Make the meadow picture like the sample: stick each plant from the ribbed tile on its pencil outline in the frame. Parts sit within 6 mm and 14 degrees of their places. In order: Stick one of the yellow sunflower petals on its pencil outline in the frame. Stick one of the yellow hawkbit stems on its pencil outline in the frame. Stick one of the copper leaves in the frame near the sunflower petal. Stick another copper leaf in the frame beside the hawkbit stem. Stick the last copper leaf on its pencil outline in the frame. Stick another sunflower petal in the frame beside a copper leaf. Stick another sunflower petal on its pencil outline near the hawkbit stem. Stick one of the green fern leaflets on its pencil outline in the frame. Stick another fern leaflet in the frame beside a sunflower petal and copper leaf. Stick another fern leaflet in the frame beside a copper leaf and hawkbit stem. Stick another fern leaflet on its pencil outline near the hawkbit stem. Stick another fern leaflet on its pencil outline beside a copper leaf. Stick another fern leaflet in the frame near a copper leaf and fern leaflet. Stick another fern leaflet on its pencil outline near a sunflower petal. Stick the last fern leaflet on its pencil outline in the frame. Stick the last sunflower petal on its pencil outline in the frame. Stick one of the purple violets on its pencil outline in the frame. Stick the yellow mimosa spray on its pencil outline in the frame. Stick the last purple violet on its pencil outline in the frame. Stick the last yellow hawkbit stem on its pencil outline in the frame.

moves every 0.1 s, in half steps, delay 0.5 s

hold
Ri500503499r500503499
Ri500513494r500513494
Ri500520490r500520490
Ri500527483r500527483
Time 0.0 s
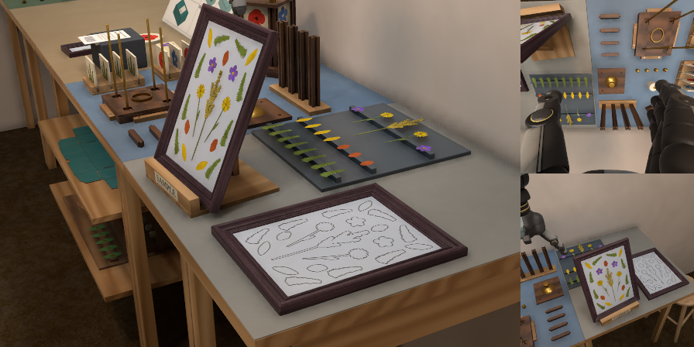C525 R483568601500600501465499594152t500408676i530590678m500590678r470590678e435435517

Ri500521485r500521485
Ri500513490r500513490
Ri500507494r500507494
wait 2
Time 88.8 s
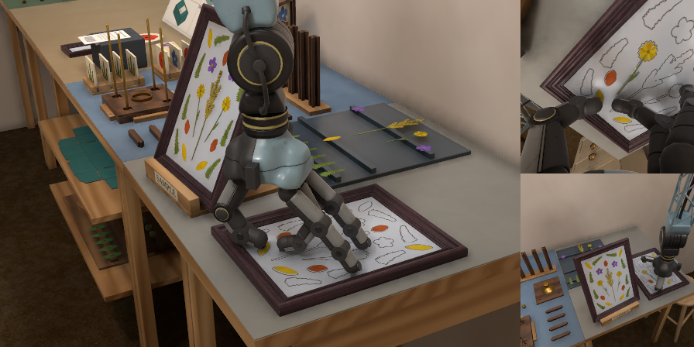C525 R503630477502600499594498465015t500480658i530623659m500518660r470622659e464452480

Ri500502498
R500500500t500497502m500502500
R504494501
R509486506t500496502
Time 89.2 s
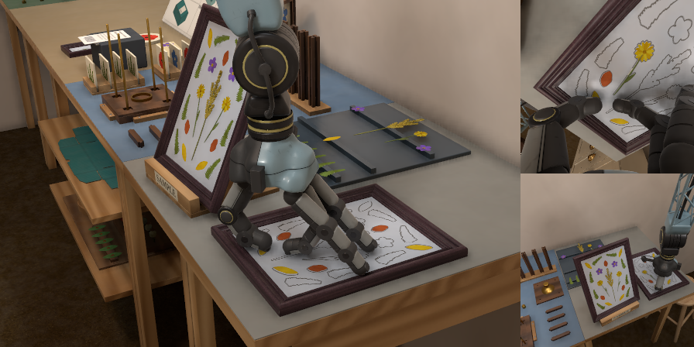C525 R503631477502600500594498465015t500480657i530623659m500519660r470624657e465453479

R524478520498502498500t500498500
R541474535498504498500
R555474557500508498500t500501499
R564476570500512498500
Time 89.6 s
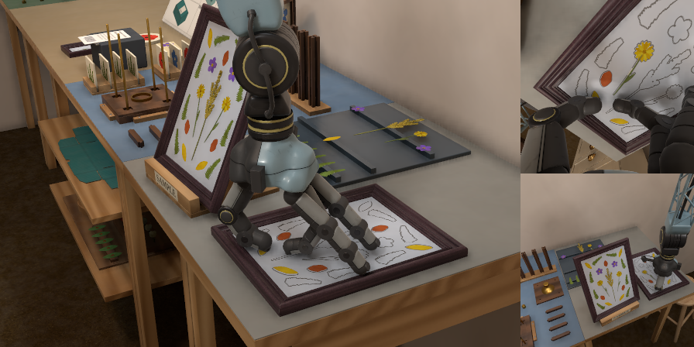C525 R504631477502600500594498465018t500478658i530625656m500520660r470624657e464453480

R565480578498512498500
R560484585498514498500
R555486588497516496500
R547486591499516496500
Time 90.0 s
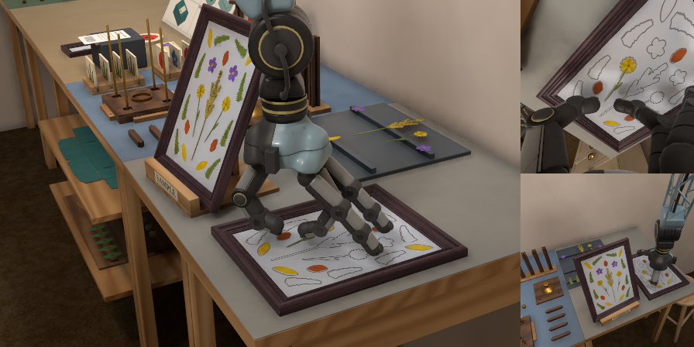C525 R512626485503600499592497462020t500477658i530625656m500520660r470624657e463451487

R538488595499516496500
R528492597497518496500
R519492602497518496500
R511492604499518496500
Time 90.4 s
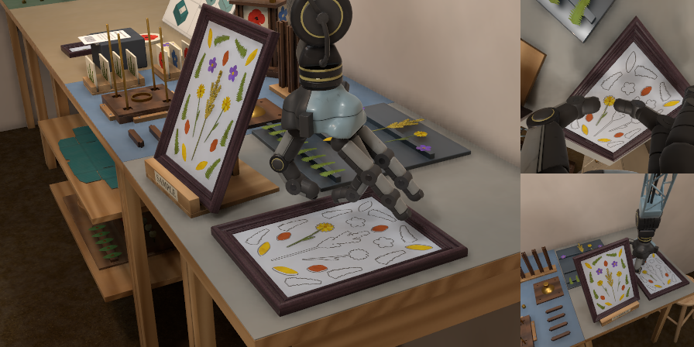C525 R525622503504600497588495452020t500477658i530625657m500520660r470624657e462454503

R498494602499518496500
R486496602498518498500
R476496600498518498500e462512570
R467498598497516496500e459510566
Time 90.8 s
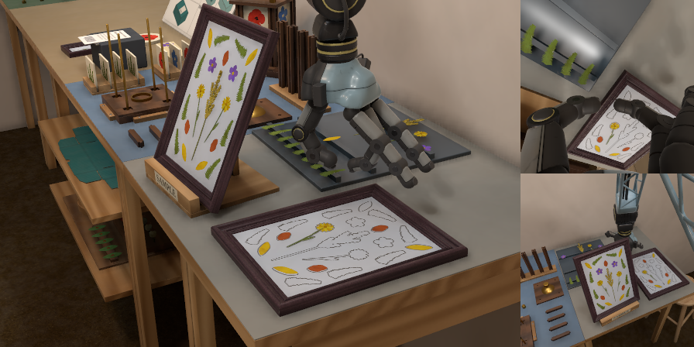C525 R531620524505600495580493441020t500477658i530625657m500520660r470624657e458458520

R458502591497516496500
R449502591498516498500
R441504586498516498500
R436506581500514498500
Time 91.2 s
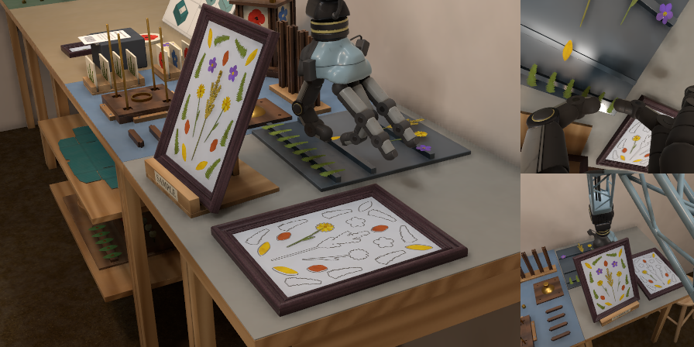C525 R528619547506600494571491430020t500477658i530625657m500520660r470624657e451462536

R432510573500512498500
R435514565498510498500
R444518549498508500500
R455520533500504500500
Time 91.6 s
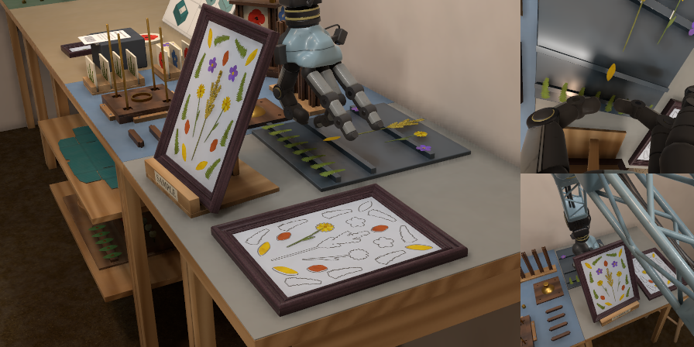C525 R518619566507599491562489422020t500477658i530625657m500520660r470624657e440464551

R475518517
R489512506
R498506502
hold
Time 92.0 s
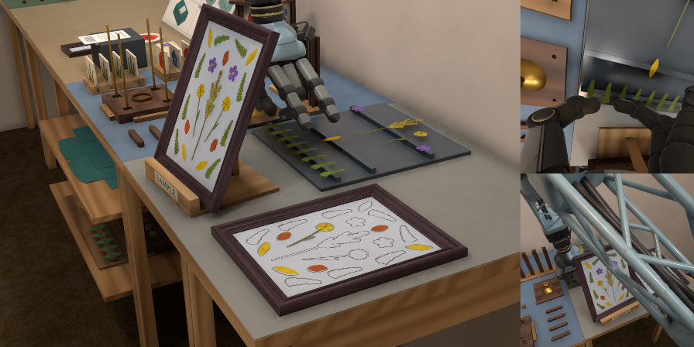C525 R504622581507599489555487417020t500477658i530625657m500520660r470624657e429465561

hold
hold
R498510500
R498518498
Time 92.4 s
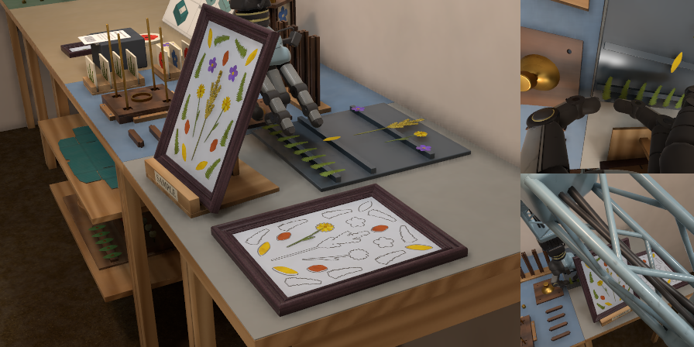C525 R500625583507599490554487417020t500477658i530625657m500520660r470624657e427467563

R498518498
R500512498
R500506500
hold
hold
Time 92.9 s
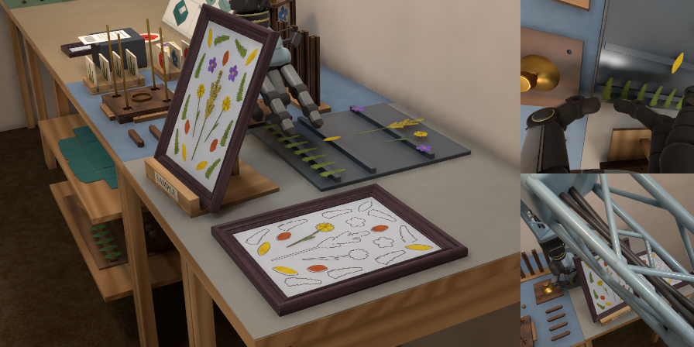C525 R500626583507599490555488417020t500477658i530625657m500520660r470624657e428468564

hold
Rt500503500m500497500
Rt500505500m500495500
Rm500495500
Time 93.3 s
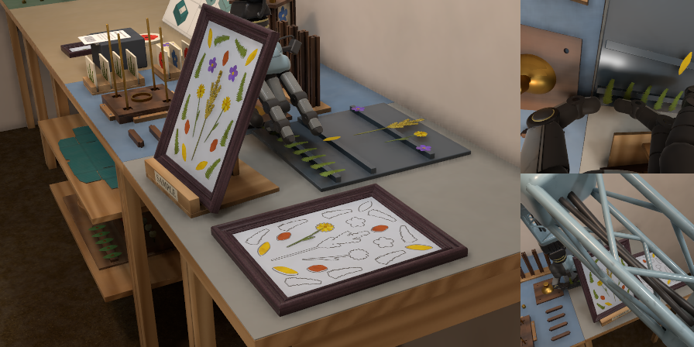C525 R500629583507599490555488417020t500477658i530625657m500520660r470624657e429469564

Rt500504500m500495500
Rt500503500m500495500
Rt500503500m500501500
Rt500499499m500499499
Rt500499499i500497503m500498498r500497502
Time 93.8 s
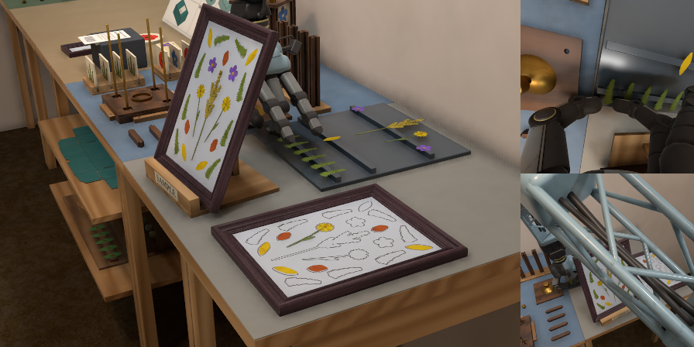C525 R500629583507599490555488417012t500481658i530625657m500516660r470624657e429469564

Ri500495504m500497499r500496504
Rr500496504
R500498500i500497502r500496504
R500492498t500501500i500498502r500498501
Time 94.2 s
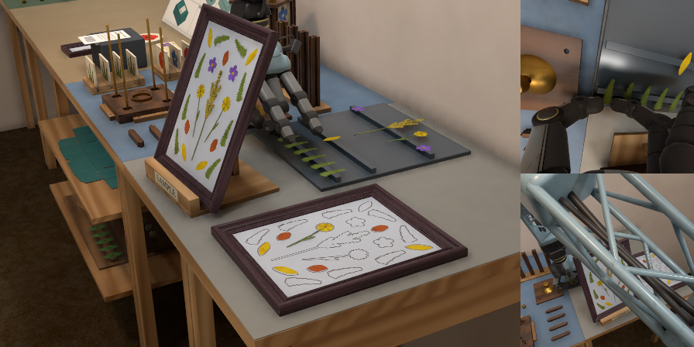C525 R500629583507599490555488417009t500483658i530625657m500515660r470624657e429469564

R501488496i500498502
R505486493r500501499
R514484479500496502500m500499500
R525480461500492502500
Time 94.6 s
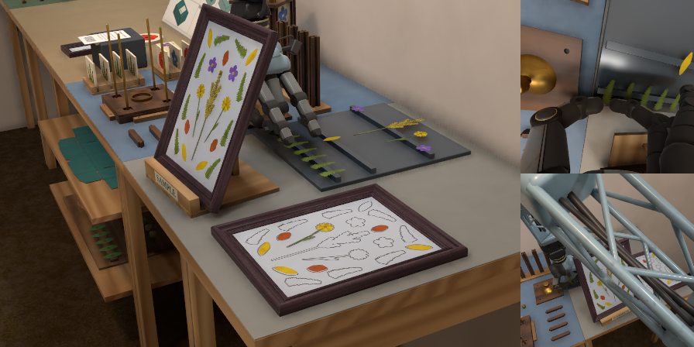C525 R500629583507599490555488417008t500482657i530620661m500513659r470620661e429469564

R538480440502486502500
R545482423505476503500
R547484412505470505500
R547484410505466505500
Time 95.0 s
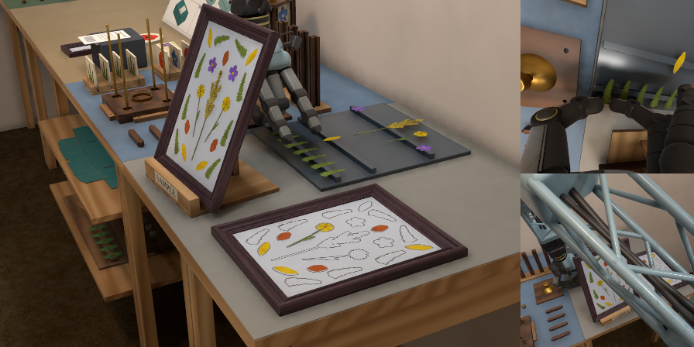C525 R501626581507599490556488418007t500482657i530618663m500513659r470616664e429467562

R541488411505466505500
R539490414505466505500
R538492410503466506500
R536492406503466506500
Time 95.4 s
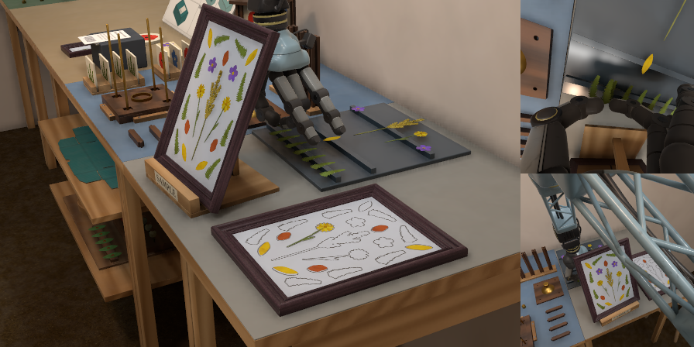C525 R510622565506600493569491428007t500482657i530618663m500513660r470617663e439461548

R531492403503470506500
R528492399503474504500
R520494399503482504500
R512494396
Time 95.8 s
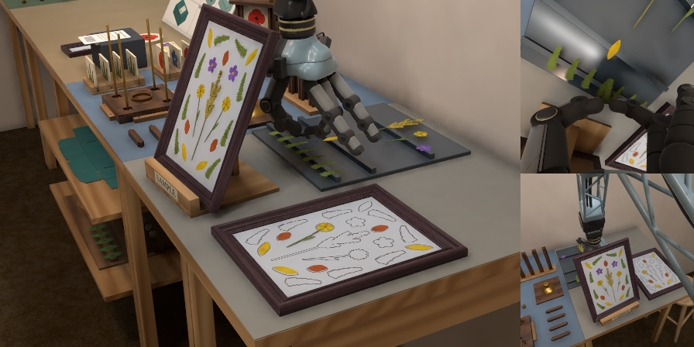C525 R519620546504600497585496448007t500482657i530618663m500513660r470617663e451457530

R501496396
R491496398500500500500
R476498403
R461502408
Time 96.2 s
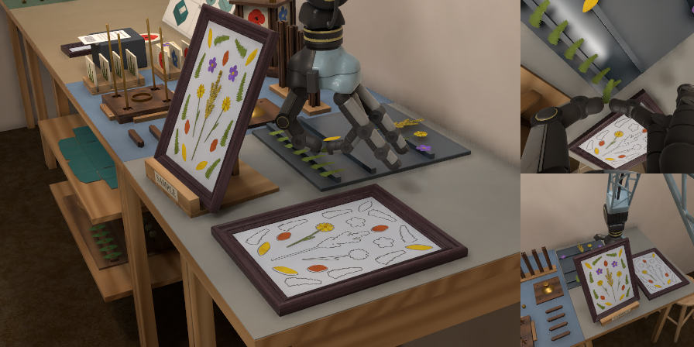C525 R525618525501600500594499466007t500482657i530618663m500513660r470617663e459455511

R444504417
R426508430
R415512446
R412518463
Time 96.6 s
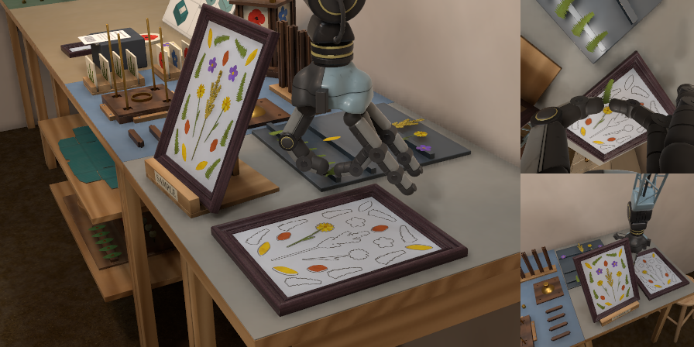C525 R524617502501600500594499467007t500482657i530618663m500513660r470617663e461451496

R421524478
R439528491
R461526497
R482520499
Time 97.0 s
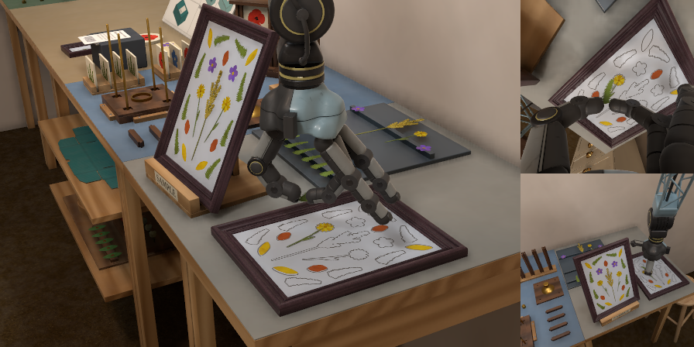C525 R509619487501600500594499467007t500482657i530618663m500513660r470617663e458446486

R494510501
R498504500
hold
hold
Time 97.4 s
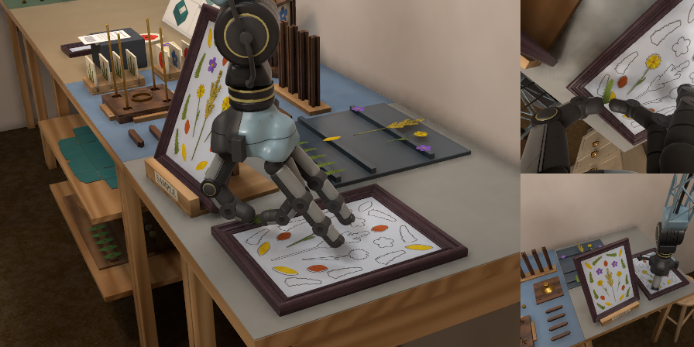C525 R495625483501600500594499467007t500482657i530618663m500513660r470617663e458446484

hold
R502510500500504498500
R502518502500510498500
R500518502
R500510500
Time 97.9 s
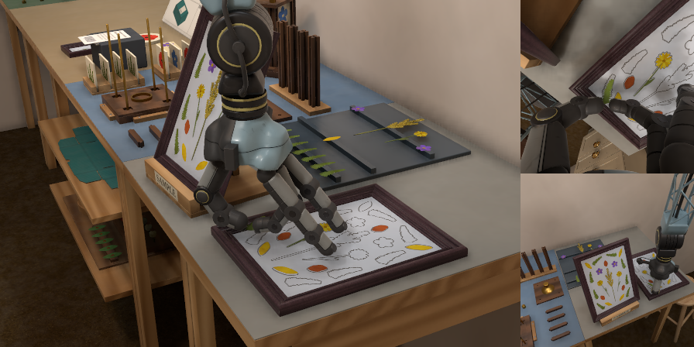C525 R495626483501600500594499467007t500482657i530618663m500513660r470617663e459447484

R500506500
R500502500
hold
hold
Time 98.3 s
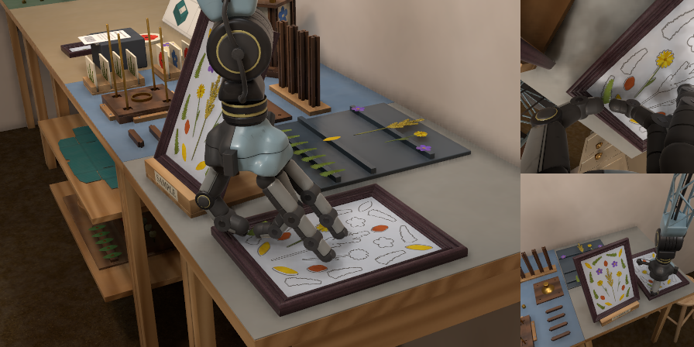C525 R495629484501600499593499462007t500482657i530618663m500513660r470617663e461449485

Rr500502499
R500502500m500499500r500501500
R500500500t500499500m500501500
R500498500
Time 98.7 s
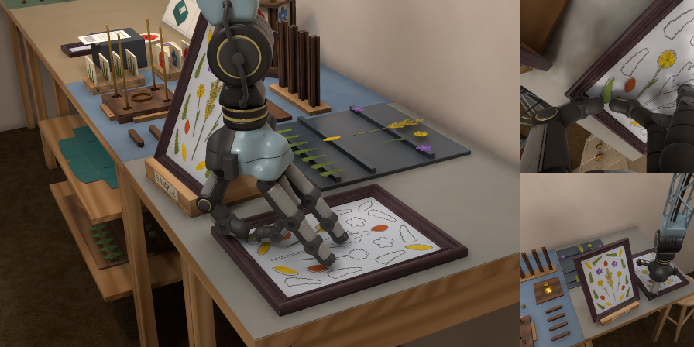C525 R495630484501600499593498463007t500482657i530618663m500513660r470617663e462450485

R500496500t500498500m500502500
Rt500497500i500501499m500504500r500501499
R500498500t500495500i500504497m500507500r500505496
Ri500505496r500506495
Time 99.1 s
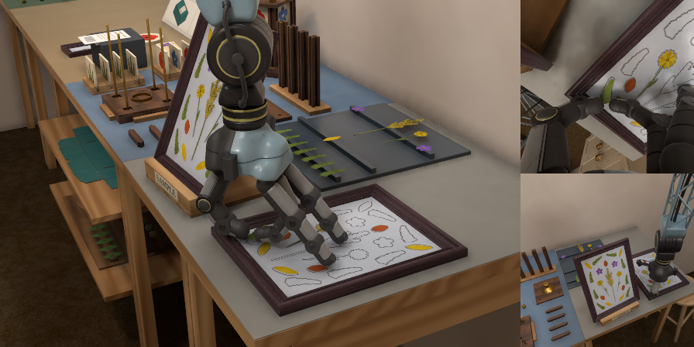C525 R495630484501600499593498463007t500482657i530618663m500513660r470618663e462450485

Ri500504496r500505496
Rt500499500i500502498r500505496
Ri500503498
R506502501500502498500i500503497
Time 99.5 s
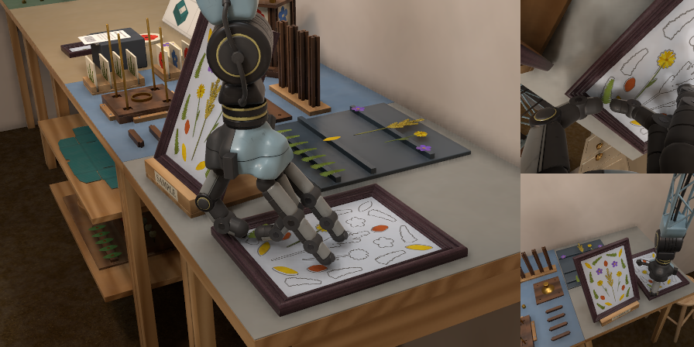C525 R495629484502600499593498463013t500480657i530620661m500516659r470617664e461449485

R515504503i500503497r500502498
R519504505500500498500
R519502503497500496500r500503497
R517500503
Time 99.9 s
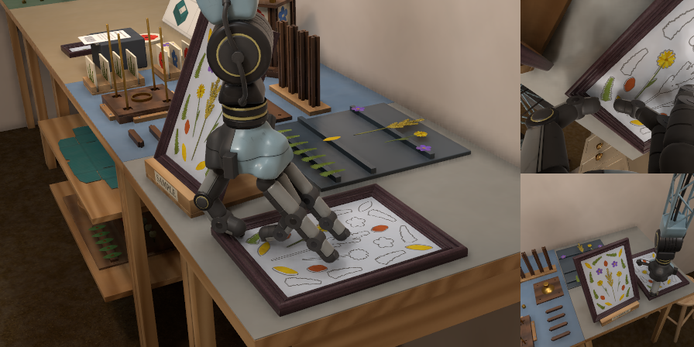C525 R495629484501600499593498463020t500477657i530622660m500520660r470622659e461449485

R517500505499500496500
R512506500
R504510499
hold
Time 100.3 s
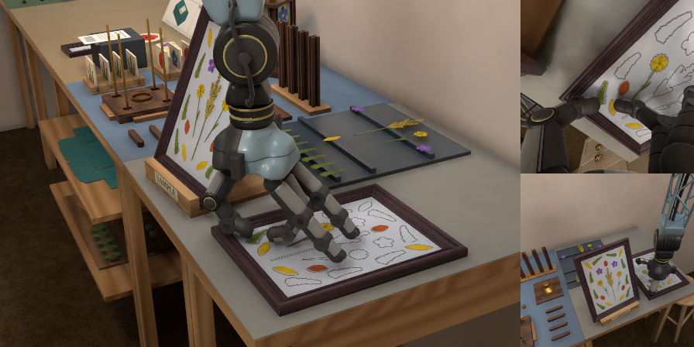C525 R499630484503600499592496462020t500477657i530624657m500520660r470622659e462451487

R500502500t500500501
hold
hold
hold
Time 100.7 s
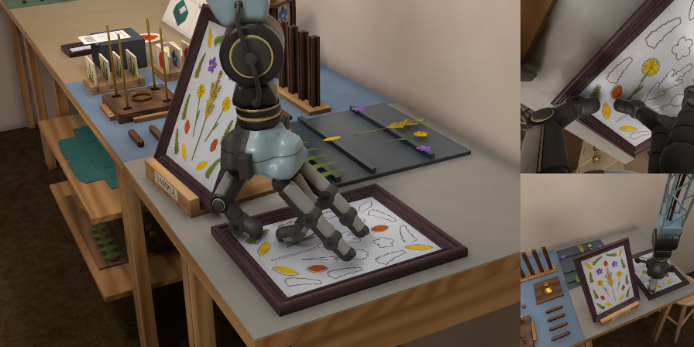C525 R501631485505600498592495462020t500477657i530624657m500520660r470622659e463452488

R504494501t500500502
R511486506
R526478518t500500501
R544472531t500500499
R564472547t500500499
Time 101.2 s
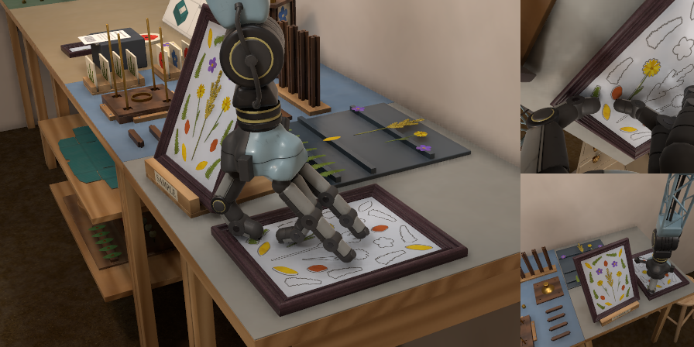C525 R501631485505600498592495462020t500477657i530624657m500520660r470622659e463452488

R572476562
R574480572
R569482577
R562484582
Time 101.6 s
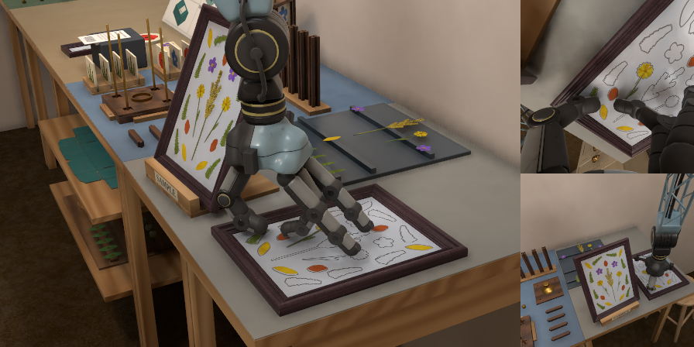C525 R505628487505600498592495462020t500477659i530624657m500520660r470622659e461450491

R553488588
R542490594
R531490600
R515492603498508498500
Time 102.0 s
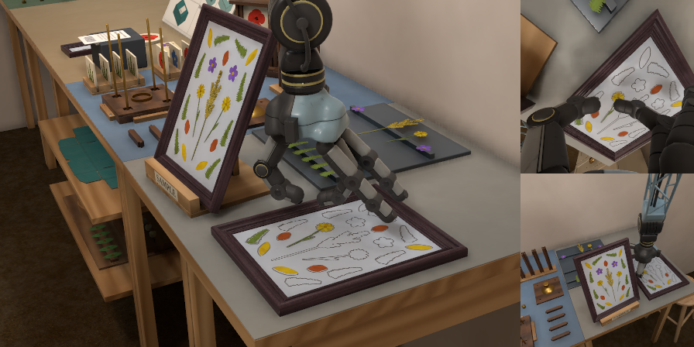C525 R520623501505600498592495462020t500477658i530624657m500520660r470622659e461453502

R501492604497518496500
R484496603499526496500
R473498596499530496500
R464500590497534496500
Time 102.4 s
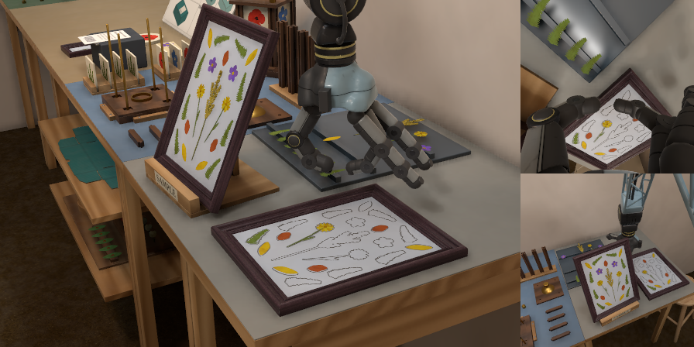C525 R531620521504600498592495462020t500477658i530624657m500520660r470622659e460458514

R454500584497536496500
R445504577497534496500
R442506572497534496500
R435510569495532497500
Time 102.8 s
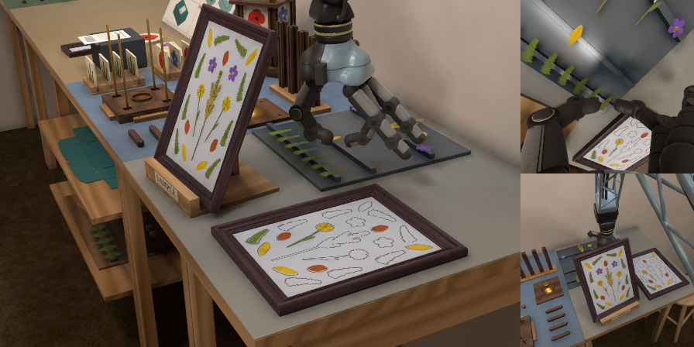C525 R529619544505600497585494448020t500477658i530624657m500520660r470622659e453460532

R433514565495528497500
R442518551498520498500
R455520535500512500500
R475518517
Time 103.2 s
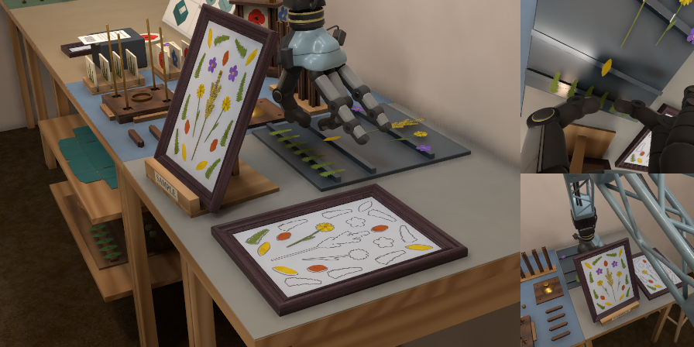C525 R519619561506600493569491428020t500477658i530624657m500520660r470622659e441462549

R489512506
R496506503500500500500
hold
R500500500
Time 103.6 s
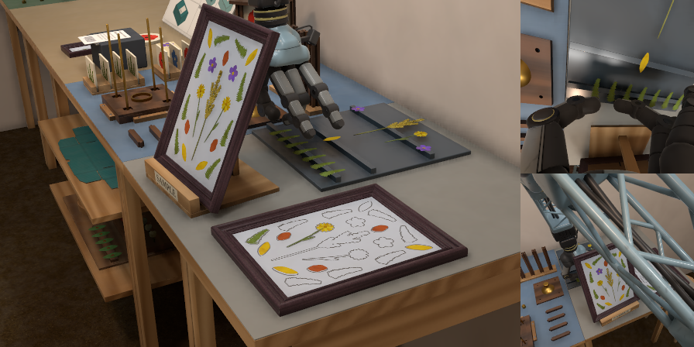C525 R505622574507599490554488416020t500477658i530624657m500520660r470622659e430465560

hold
hold
R500510500500498500500
R500520500
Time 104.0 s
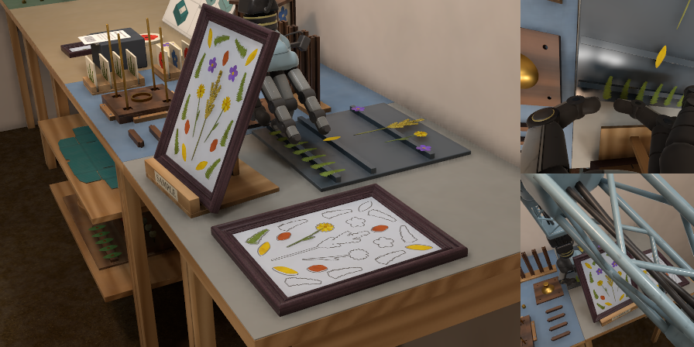C525 R503625575506599490552488416020t500477658i530624657m500520660r470622659e429466561

R502520498500498500500
R500512498
hold
R500502500
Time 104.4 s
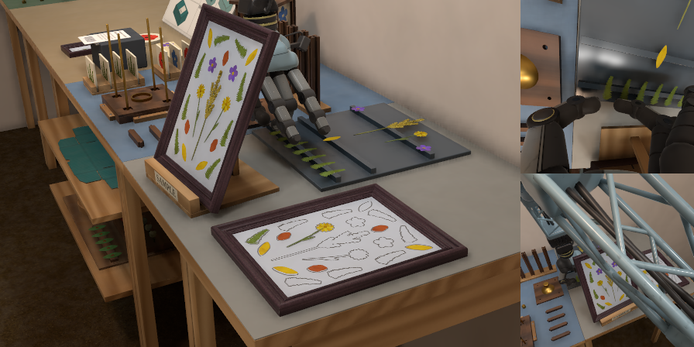C525 R503625575506599490553488416020t500477658i530624657m500520660r470622659e430466561

hold
hold
Rt500502500m500499500r500503497
Rt500505500m500495500
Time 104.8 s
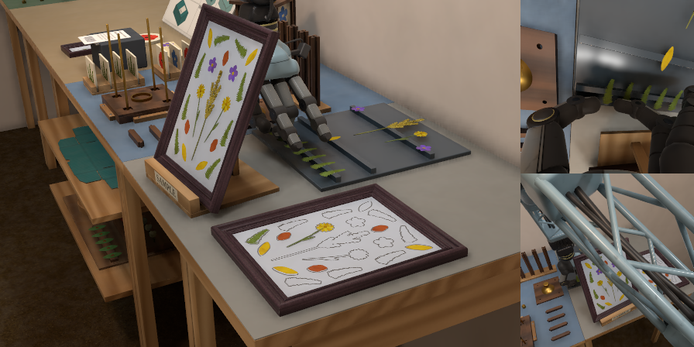C525 R503629575506599490554488417020t500477658i530624657m500520660r470622659e431468562

hold
Rt500504500m500495500r500503497
Rt500503500m500495500
Rt500503500m500500501
Rt500499500m500499500
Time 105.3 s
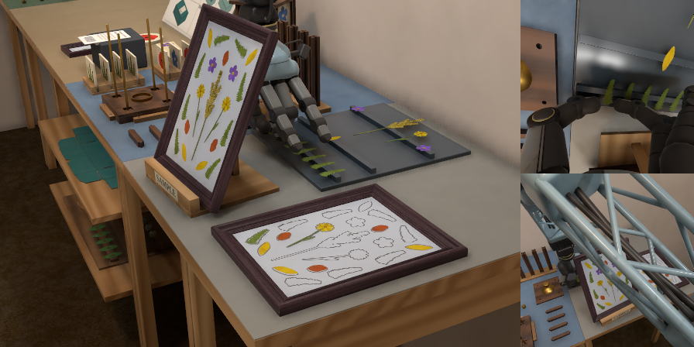C525 R503629575506599490554488417017t500479658i530624657m500519660r470622660e431468562

Rt500499499i500498502m500498499r500502498
Ri500496504r500501499
Ri500495504r500501499
Ri500497502r500501499
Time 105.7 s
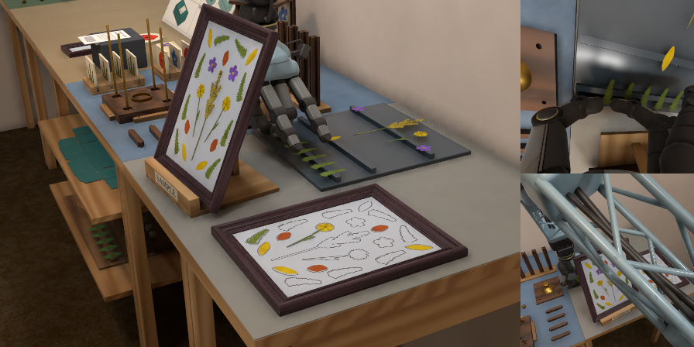C525 R503629575507599490554488416009t500483658i530624657m500515660r470621660e431468562

R498498500i500499501
Ri500498501
R500498500t500501500i500497502
R500500500i500499501r500504497
